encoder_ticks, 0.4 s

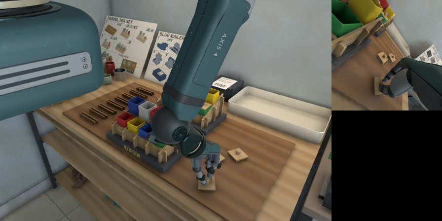R joints 13 82 124 -64 -18, 392 -75 37, 0 -19 -98, 100 1 0, 2, tips 15 33 124, 16 57 125, 6 44 68. Torso joints 834. Base. Camera 19 -326 498, 57 64 -51, 75 -67 0
2201,2976,3456,1323,1846,2,15,33,124,16,57,125,6,44,68,834,0,0,2048

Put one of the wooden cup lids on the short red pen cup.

2200,2937,3492,1326,1846,0,16,40,122,17,50,123,6,44,63,835,0,0,2048
